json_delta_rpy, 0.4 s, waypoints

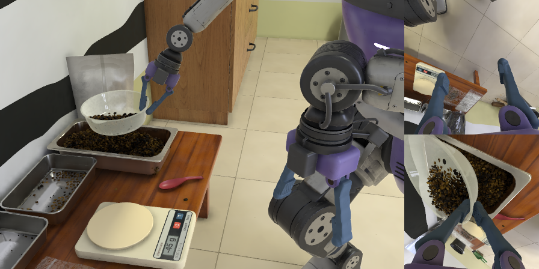R 291 -605 166, 49 -9 -87, -67 61 -44, 2. L 315 0 258, 0 0 -100, 0 100 0, 100. Camera 674 275 636, -46 -73 -51, -84 54 -1

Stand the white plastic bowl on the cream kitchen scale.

{"right": {"position": {"x": 34.2, "y": 80.2, "z": -2.8}, "rotation": {"roll": 0.7, "pitch": -0.5, "yaw": 0.9}, "grip": 0.00}, "left": {"position": {"x": 23.7, "y": 16.7, "z": 0.1}}}
